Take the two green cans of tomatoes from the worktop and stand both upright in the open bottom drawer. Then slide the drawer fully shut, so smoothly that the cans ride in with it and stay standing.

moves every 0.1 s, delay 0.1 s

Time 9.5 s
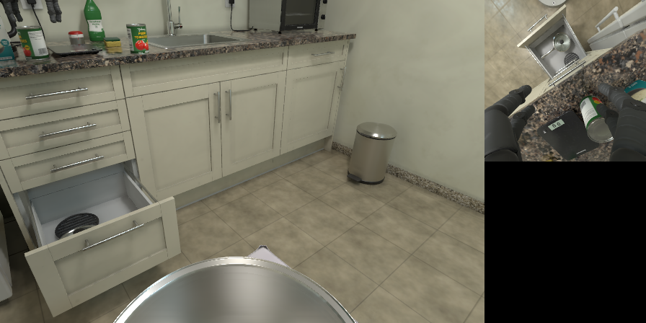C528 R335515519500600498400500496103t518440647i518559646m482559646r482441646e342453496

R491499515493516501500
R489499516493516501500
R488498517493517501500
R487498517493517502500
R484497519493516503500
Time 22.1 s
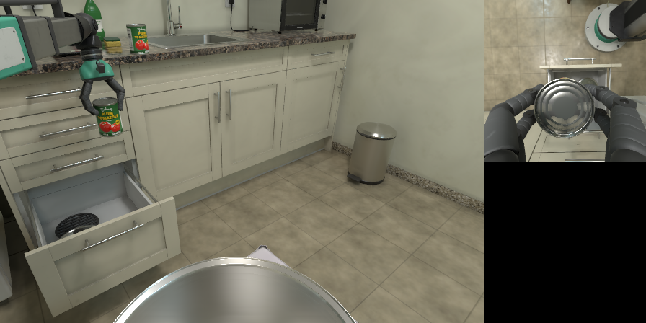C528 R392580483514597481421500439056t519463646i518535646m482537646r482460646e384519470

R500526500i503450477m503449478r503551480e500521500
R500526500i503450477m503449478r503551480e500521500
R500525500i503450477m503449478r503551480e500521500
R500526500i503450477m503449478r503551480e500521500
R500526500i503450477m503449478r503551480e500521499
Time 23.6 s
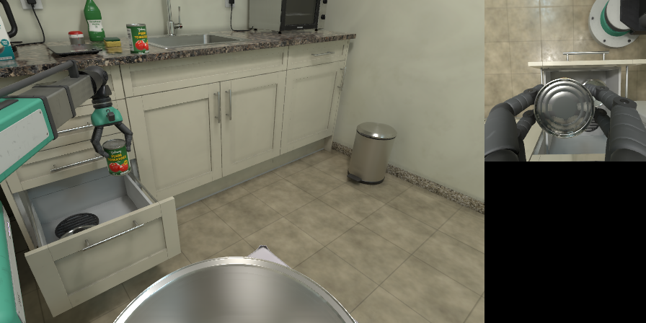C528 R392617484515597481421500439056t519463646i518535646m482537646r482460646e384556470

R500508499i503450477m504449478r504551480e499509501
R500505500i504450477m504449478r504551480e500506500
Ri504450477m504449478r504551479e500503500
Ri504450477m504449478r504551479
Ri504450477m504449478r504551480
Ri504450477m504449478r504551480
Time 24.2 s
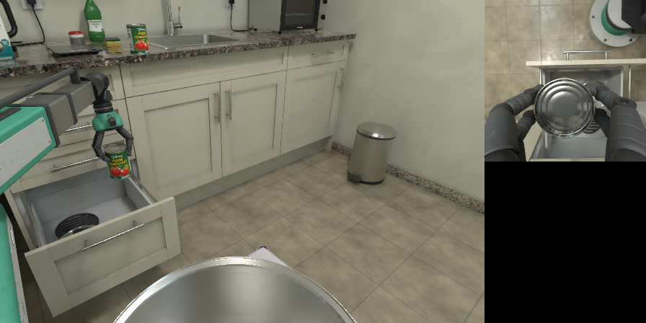C528 R392620484515597481421500439056t519463646i518535646m482537646r482460646e384560470

Ri504450477m504449477r504551479
Ri504450477m504449478r504551479
R500501499i504450477m504449478r504551479
R500505499i504450477m504449478r504551479e499506500
R500509500i504450477m504449477r504551479e499510501
R500512501i504450477m504449477r504551479e499514502
R500515500t498534489i504450477m504449478r504551479e499516501
R500518500i504450477m504449478r504551479e499519500
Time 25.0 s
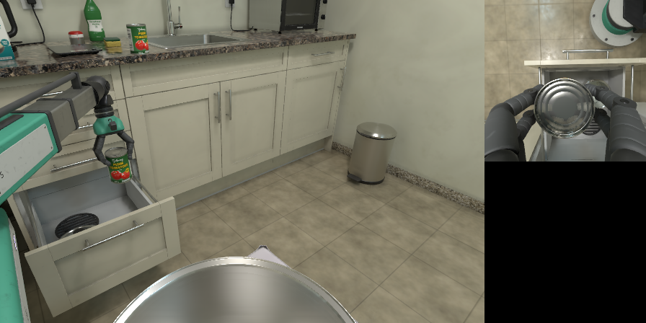C528 R392624483515597481421500439056t519463646i518535646m482537646r482460646e384564470

R500521500i504450477m504449478r504551479e500520500
R500525500i504450477m504449478r504551479e500521499
R500526500i504450477m504449478r504551479e501522498
R500527500i504450477m504449478r504551479e500521499
R499527500i504450477m504449478r504551479e500521499
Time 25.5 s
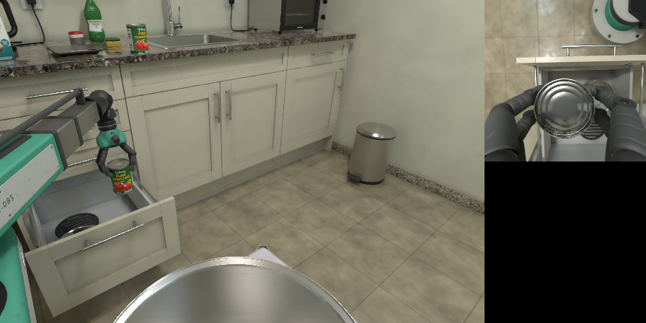C528 R392637483514597481421500439056t518463646i518535646m482538646r482460646e385575470

R500525500i504450477m504449478r504551479e499521500
R500526500i504450477m504449478r504551479e500521500
R500526500i504450477m504449478r504550479e500521500
R500525500i504450477m504449478r504550479e500521500
R500525500i504450477m504449478r504550479e500521500
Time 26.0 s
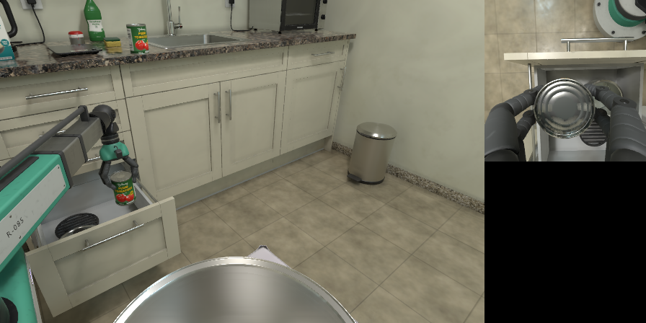C528 R392649483514597481421500439056t518463646i518535646m482538646r482460646e385588470

R500526500i504450477m504449478r504550479e500521500
R500526500i504450477m504449478r504550479e500521500
R500526500i504450477m504449478r504550479e500521500
R500526500i504450477m504449478r504550479e500521500
R500526500i504450477m504449478r504550479e500521500
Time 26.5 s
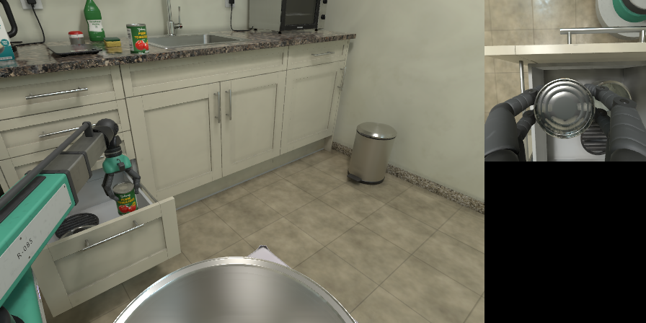C528 R392662483514597481421500439056t518463646i518535646m482538646r482460646e385600470

R500527500i504450477m504449478r504550479e500521500
R500525500i504450477m504449478r504550479e499521501
R500525500i504450477m504449478r504550479e499521501
R499526500i504450477m504449478r504550479e499521500
R499526500i504450477m504449478r504550479e500521500
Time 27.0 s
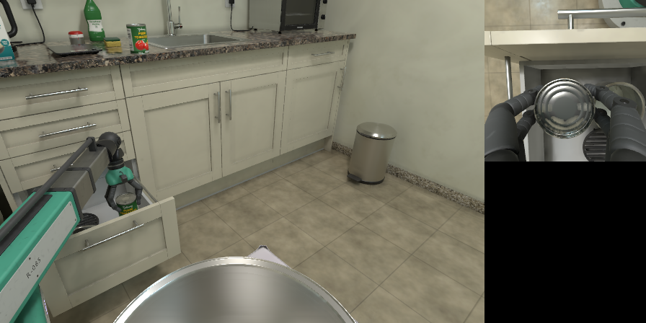C528 R392674483515597481421500439056t518463646i518535646m482538646r482460646e385613470

R500525500i504450477m504449478r504550479e500521500
R500526500i504450477m504449478r504550479e500521500
R500526500i504450477m504449478r504550479e500521500
R500526501i504450477m504449478r504550479e500521500
R500526501i504450477m504449478r504550479e500521500
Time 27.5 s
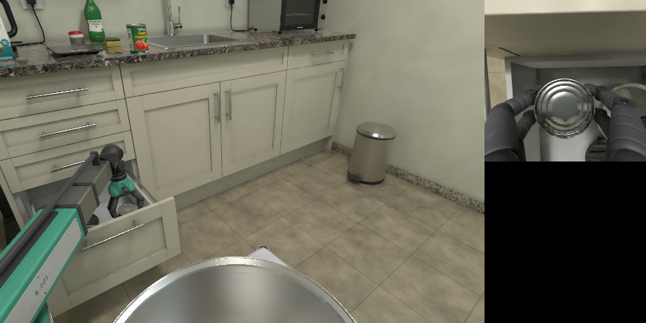C528 R392687483514597481421500439056t518463646i518535646m482538646r482460646e384625470

R500526500i504450477m504449478r504550479e500521500
R500526500i504450477m504449478r504550479e500521499
R500526500i504450477m504449478r504550479e500521500
R500526500i503450477m504449478r504550479e500521500
R500526500i503450477m504449478r504550479e500521500
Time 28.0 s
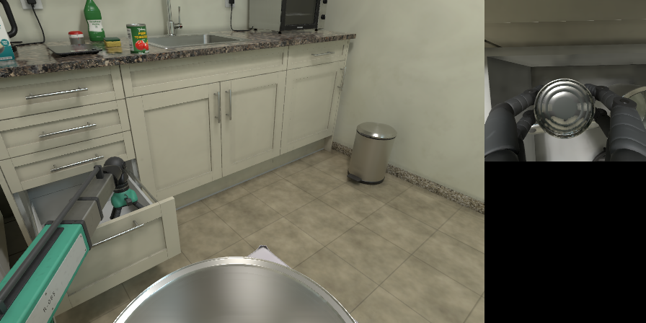C528 R392699483514597481421500439056t518463646i518535646m482538646r482460646e384638470

R500524500i503450478m504449479r504550480e499521500
R500521500i503450478m503449479r504550480e499521502
R500517500i503450477m503449478r504550479e498519502
R500512500i503450477m503449478r503550479e499513501
R500507500i503450477m503449478r503550479e499508501
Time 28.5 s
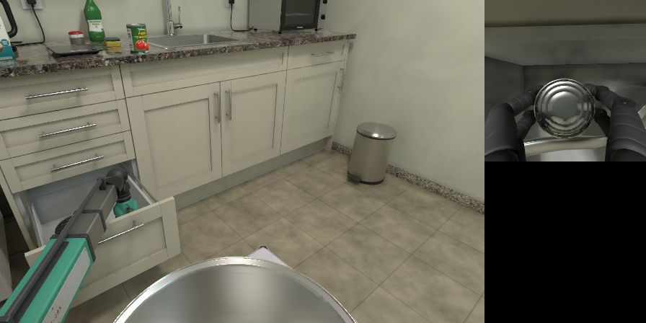C528 R392710483515597481421500439056t518463646i518535646m482538646r482460646e384650470

R500503500i503450477m503449478r503550479e500505500
Rt500534489i503450478m503449479r503550480e500502500
Ri503450478m503449479r503550480
Ri503450478m503449479r503550480
Ri503450478m503449478r503551480
Ri503450478m503449478r503551480
R500502499t499518496i502472493m502471493r502528494
Rt500499500i500499500m500500501r500500501
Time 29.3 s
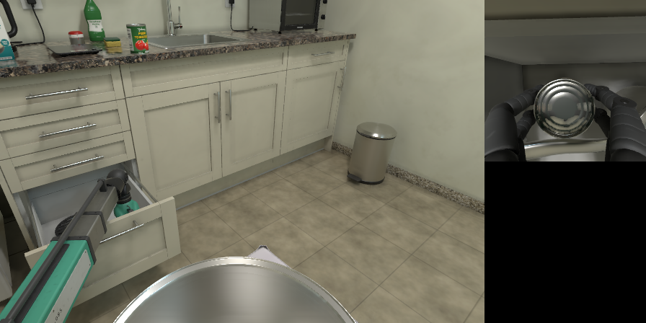C528 R392711484515597480421500439056t519463646i518535646m482538646r482460646e384652471

Rt500499500i500501500m500501500r500499500
Rt500498500i500502500m500503500r500498500
Rt500497500i500503500m500503500r500498500
Rt500493500i500510500m500507500r500494500
Rt500489500i500515500m500511500r500488500
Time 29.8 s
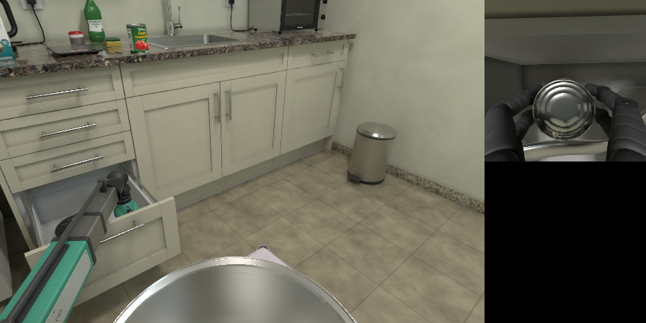C528 R392712483515597481421500439063t519459646i518538646m482541647r482456646e384652470

Ri500512500m500509500r500492500
Ri500506500r500498500
hold
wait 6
R500499500
R500497500
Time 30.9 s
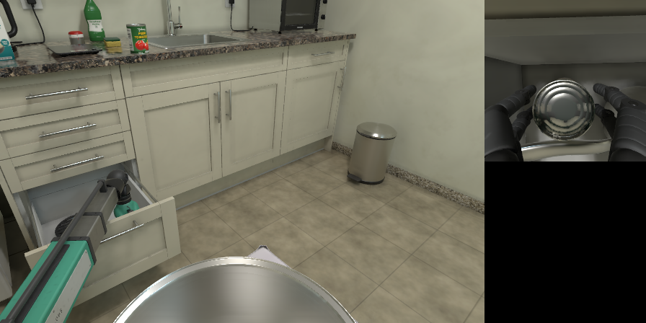C528 R392712483515597481421500439087t519448646i518551647m482551647r482448647e384652470

R500494500e500494500
R500490500e500490500
R500486500e500487500
R500484500e500484500
R500481500e500482501
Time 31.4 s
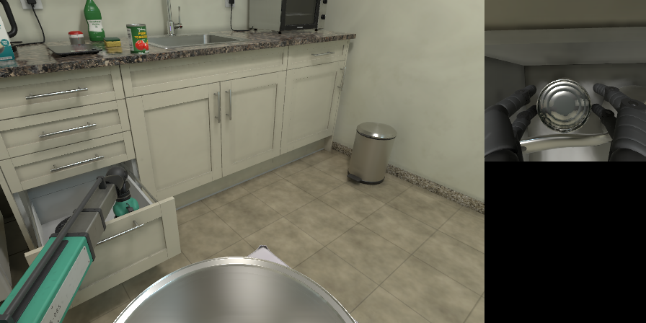C528 R392707483515597481421500439087t519448646i518551647m482551647r482448647e384648470

R500478500e499480501
R500475500e499478502
R500473500e498479503
R500472500e498479503
R500472500e499479502
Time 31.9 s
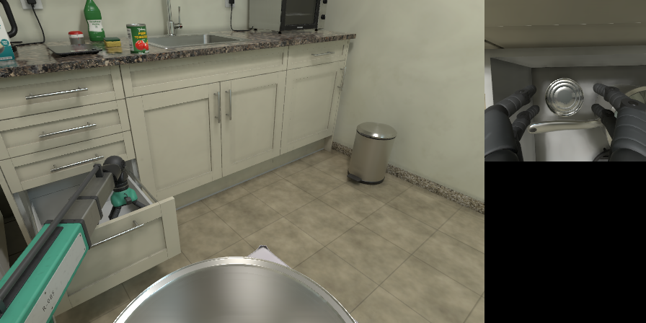C528 R392696483516597480421500439087t519448646i518551647m482551647r482448647e384636471

R500472500e499479501
R500473500e500479501
R500472500e499479501
R500472500e499479501
R500472500e499479501
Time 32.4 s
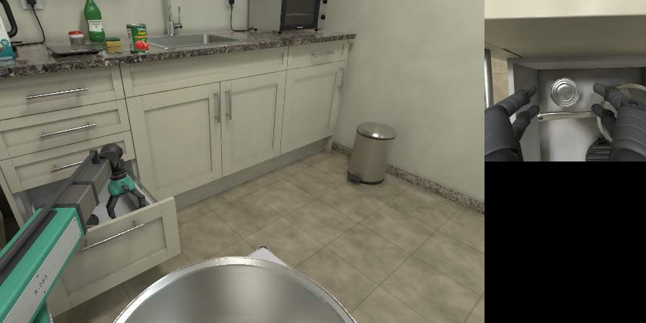C528 R392683483516597480421500439087t519448646i518551647m482551647r482448647e384624471

R500472500e500479501
R500472500e500479501
R500472500e499479501
R500472500e499479501
R500473500e500479500
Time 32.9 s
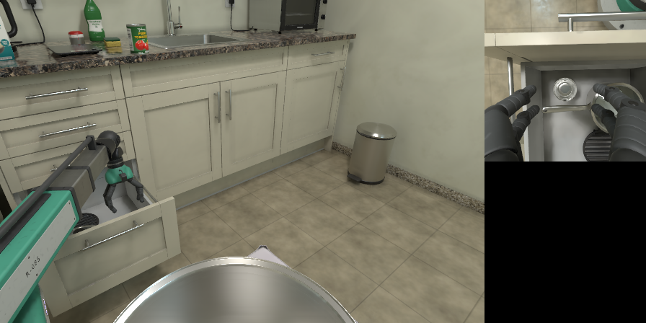C528 R392670483516597479421500439087t519448646i518551647m482551647r482448647e384611471

R500473500e500479500
R500472500e499479501
R500472500e499479501
R500472500e499479501
R500473500e500479500
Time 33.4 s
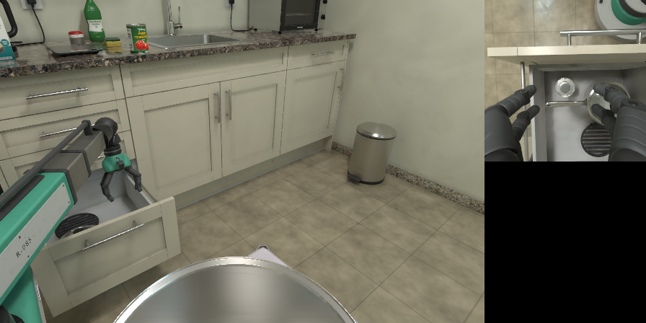C528 R392658483516597480421500439087t519448646i518551647m482551647r482448647e384599471

R500473500e500479500
R500473500e500479500
R500472500e499479501
R500472500e499479501
R500473500e500479500
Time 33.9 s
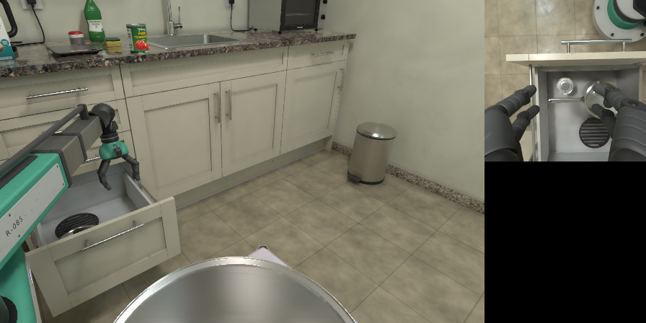C528 R392645483516597480421500439087t519448646i518551647m482551647r482448647e384586471

R500473500e500479500
R500473500e500479501
R500473500e500479501
R500473500e500479501
R500473500e500479501
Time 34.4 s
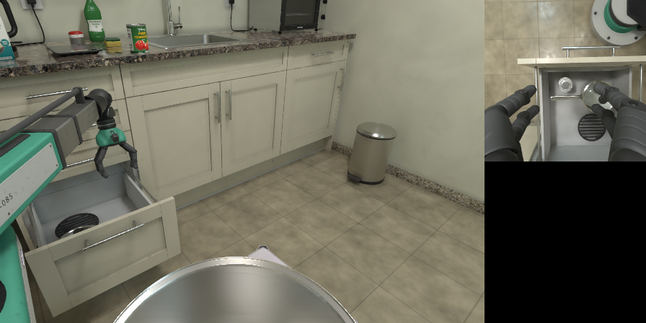C528 R392633483516597480421500439087t519448646i518551647m482551647r482448647e384574471

R500473500e500479501
R500472500e499479501
R500473500e500479500
R500476500e501479499
R501480500e502479498
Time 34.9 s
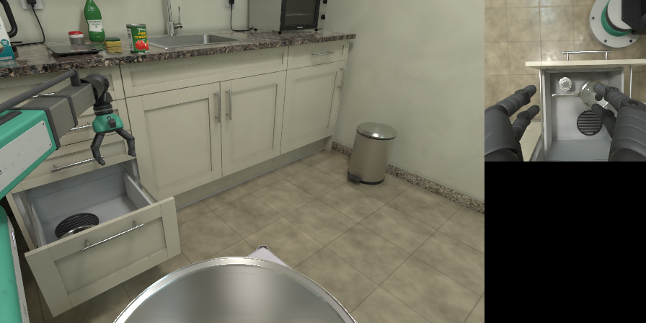C528 R392620483516597480421500439087t519448646i518551647m482551647r482448647e384561471

R501485500e501484499
R500490500e500490500
R500494500e499494500
hold
R500500500
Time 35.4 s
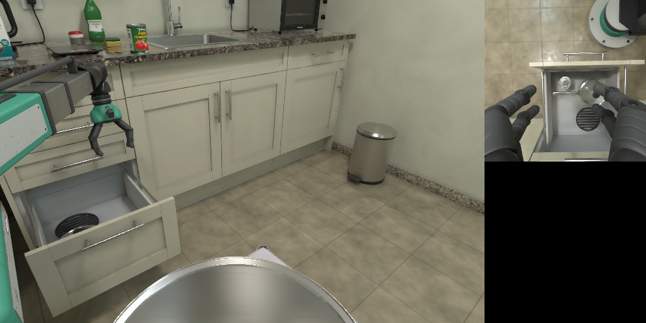C528 R392613483515597481421500439087t519448646i518551647m482551647r482448647e384553470

hold
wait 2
R500497500
R500494500
R500491500e500491501
R500488500e500488501
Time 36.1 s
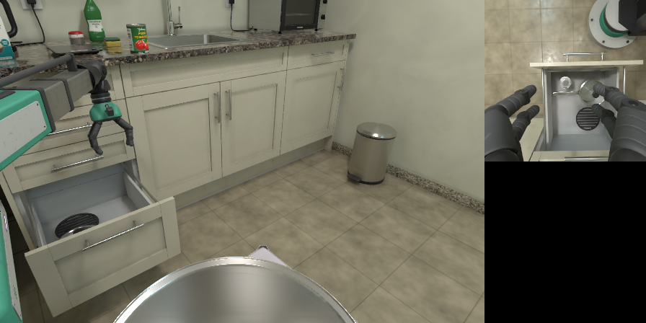C528 R392611483515597481421500439087t519448646i518551647m482551647r482448647e384552470

R500484500e500485501
R500481500e500482501
R500479500e499480501
R500476500e499479501
R500474500e498479502
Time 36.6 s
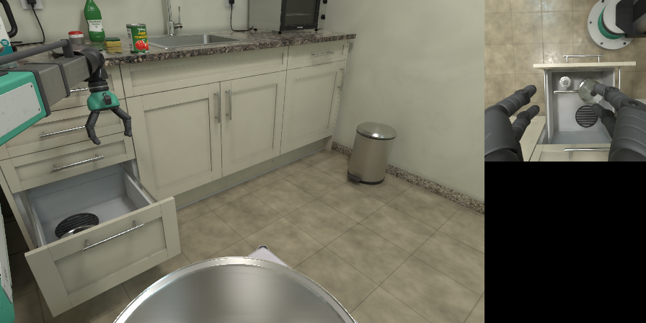C528 R392601483515597481421500439087t519448646i518551647m482551647r482448647e384543470

R500472500e498479503
R500472500e499479502
R500472500e499479501
R500473500e500479501
R500472500e499479501
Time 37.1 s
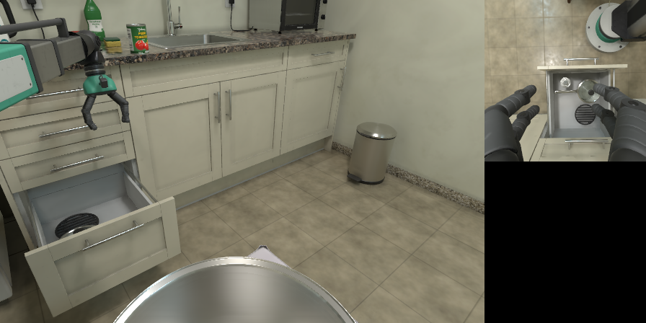C528 R392589483516597480421500439087t519448646i518551647m482551647r482448647e384530471

R500472500e499479501
R500473500e499479501
R500473500e500479500
R500473500e500479501
R500472500e499479501
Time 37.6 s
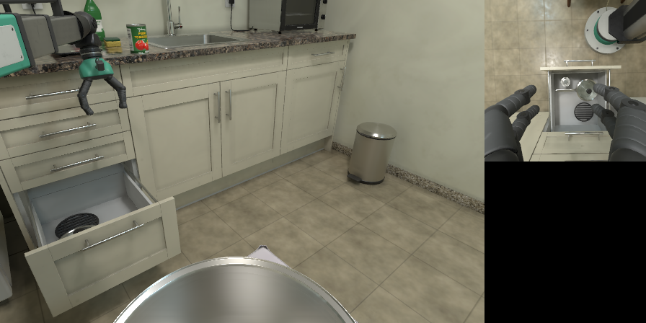C528 R392576483516597480421500439087t519448646i518551647m482551647r482448647e384518471

R500472500e499479501
R500472500e499479501
R500473500e500479500
R500473500e500479500
R500472500e499479501
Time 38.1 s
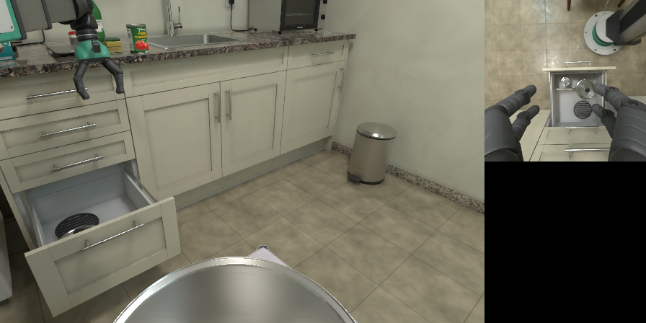C528 R392564483516597480421500439087t519448646i518551647m482551647r482448647e384505471

R500472500e499479501
R500472500e499479501
R500472500e499479501
R500472500e499479501
R500472500e500479501
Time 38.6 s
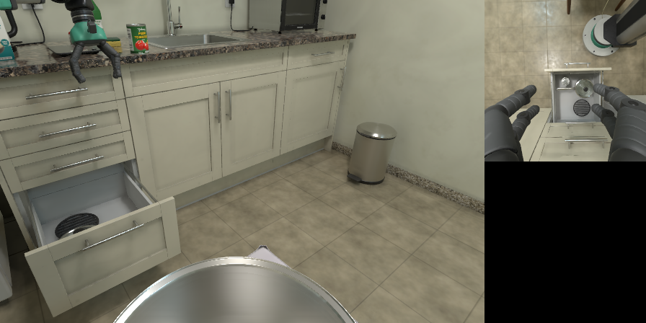C528 R392551483516597479421500439087t519448646i518551647m482551647r482448647e384493471

R500472500e500479501
R500473500e500479500
R500472500e500479501
R500473500e500479500
R500472500e499479501
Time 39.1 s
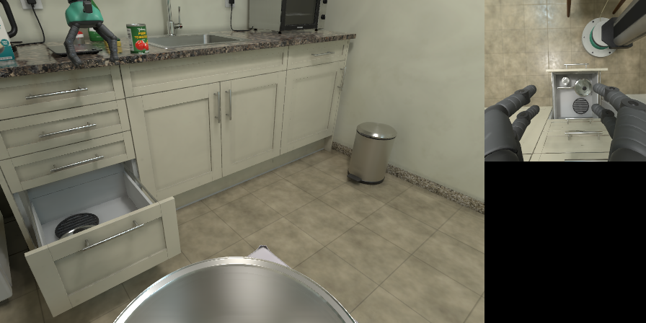C528 R392539483516597480421500439087t519448646i518551647m482551647r482448647e384480471

R500472500e500479501
R500472500e500479501
R500473500e500479500
R500473500e500479500
R500473500e500479500
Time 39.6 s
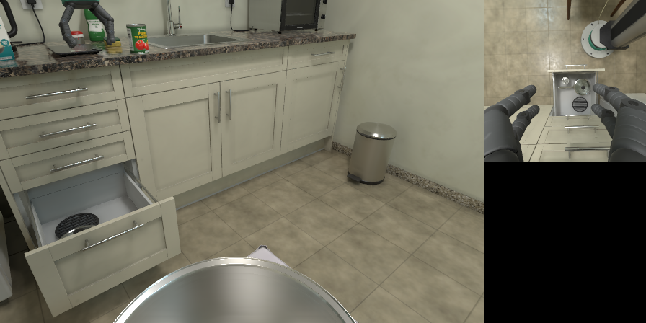C528 R392526483516597480421500439087t519448646i518551647m482551647r482448647e384468471

R500474500e500479500
R500477500e501479499
R501481500e501481498
R501486500e501486499
R500492500e500492500
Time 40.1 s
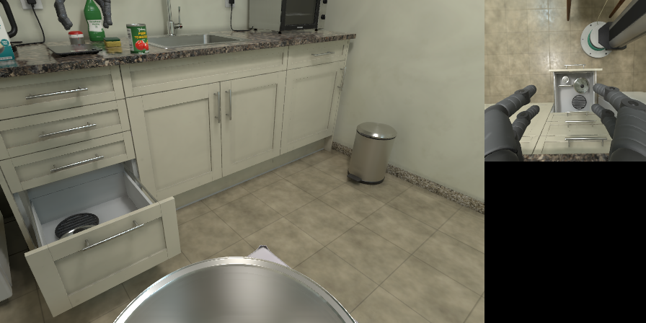C528 R392515483515597481421500439087t519448646i518551647m482551647r482448647e384456470

R500495500e499496500
R500498500
hold
hold
R501501506t500493501i500507500m500507500r500493500
R501501513501500501500i500508500m500508500r500492500
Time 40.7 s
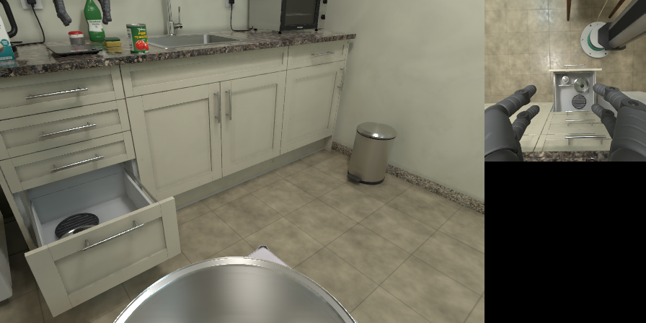C528 R392513483515597481421500439087t519448646i518551647m482551647r482448647e384453470

R502501525502500502500t500494500
R504501536503500502500
R505502546504500503500
R504503551505500504500
R504502553505500503500
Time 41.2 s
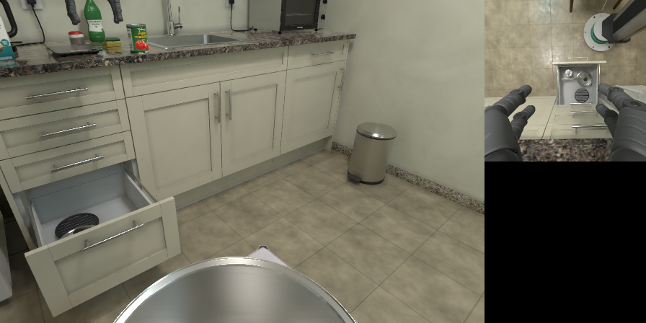C528 R394514500511598485421500439103t519440646i518559647m482559647r482441647e388453484

R504502553504500503500
R504502553504500503500
R504501553505500503500
R503500552505500503500
R503501552504500503500
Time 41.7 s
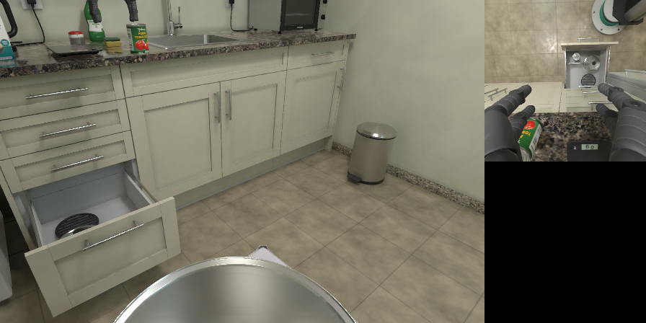C528 R396515530505600493421500439103t519440646i518559647m482559647r482441647e393453509

R502501553503500503500
R501500553503500502500
R500500552503500502500
R499500550
R498500543502500501500
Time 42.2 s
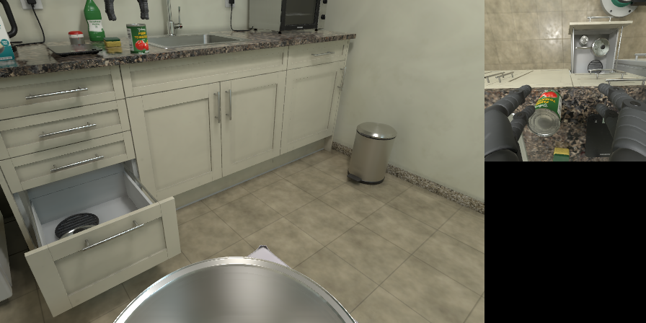C528 R397515559500600499421500439103t519440646i518559647m482559647r482441647e396453535

R496500535
R496499525
R497499519
R498500512
R499500507
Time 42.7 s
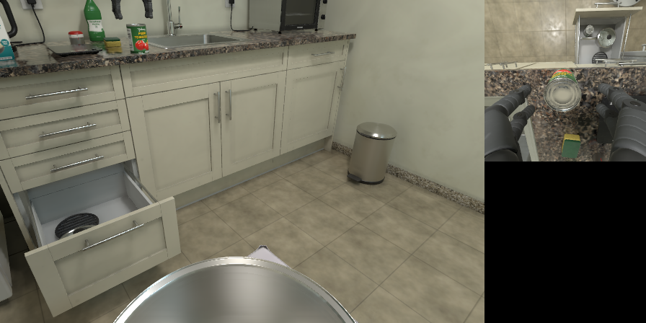C528 R396515577500600500421500439103t519440646i518559647m482559647r482441647e396453552

R499500504499500500500
hold
hold
hold
R500502500
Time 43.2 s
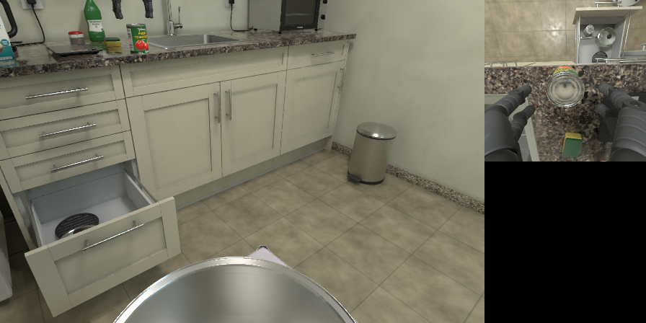C528 R395515579500600500421499439103t519440646i518559647m482559647r482441647e395453555

R500508501e499508499
R500517500e499516500
R500524500e499521499
R500526500e500522499
R500525500e500521500
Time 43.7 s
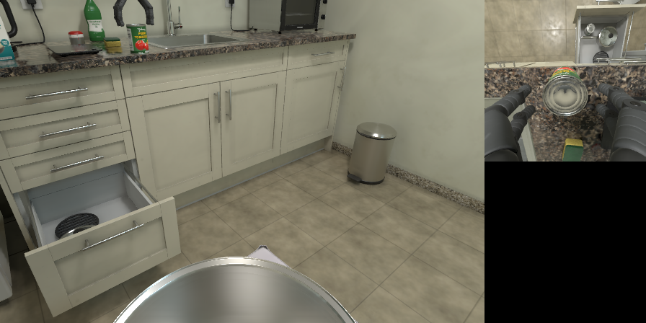C528 R395523580500600500421500439103t519440646i518559647m482559647r482441647e395460555

R500521500e500521499
R500514500e500514499
hold
hold
hold
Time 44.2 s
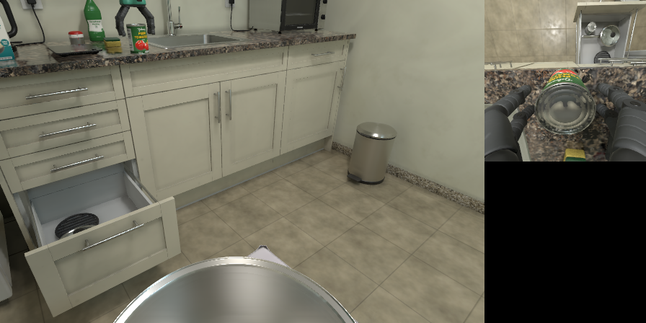C528 R395530580500600500421499439103t519440646i518559647m482559647r482441647e395468555

hold
Rt500507500i500496500m500497500r500504500
Rt500514500i500488500m500489500r500512500
Ri500488500m500489500r500512500
Ri500488500m500489500r500512500
Rt500503500i500488500m500489500r500512500
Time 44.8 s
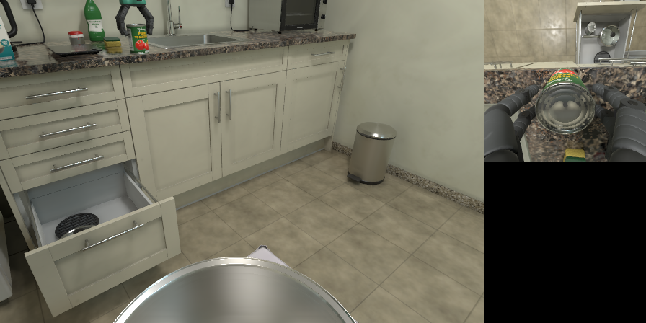C528 R395530580500600500421499439079t519453646i518548647m482549647r482452647e395468555

Rt500503500i500488500m500488500r500512500
Rt500505500i500488500m500488500r500512500
Rt500507500i500501500m500489500r500506500
Rt500511500m500501500r500499500
Rt500505499i500490498m500491498r500510498
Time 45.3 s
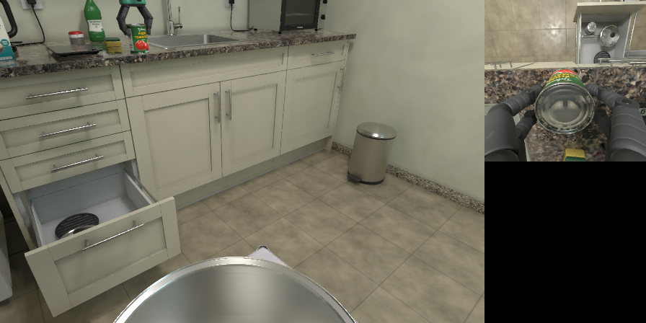C528 R395530579500600500421499439065t519459647i518540647m482538647r482461647e395468554

Rt500518496i500467491m500469491r500530492
R500500500t500531491i500450481m500451480r500546482
Rt500536489i500447478m500448477r500551478
Ri500449478m500450478
R500499500m500451478
Ri500450479
hold
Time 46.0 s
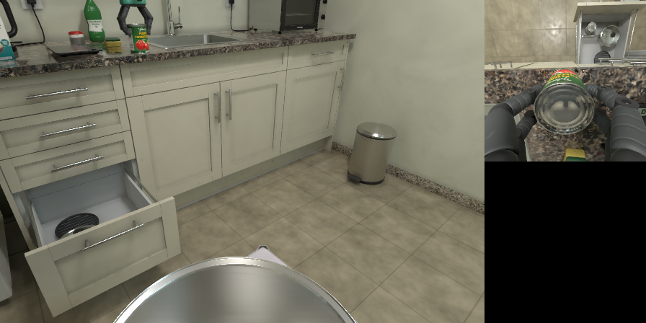C528 R395530580500600500421499439060t520461646i518537646m482535646r482462646e395468555

hold
R500494500e499495499
R500486500e499487499
R500479499e499481499
R500477499e499479499
R500481499e499482499
